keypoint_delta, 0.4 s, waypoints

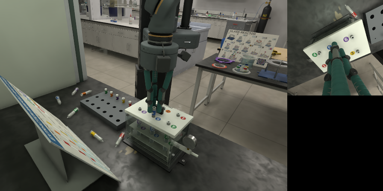R 47 296 467, 0 100 0, -91 0 41, 17. Camera 485, 2 48 88, 100 -5 0

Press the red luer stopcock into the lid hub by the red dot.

R485476541508500497495500503
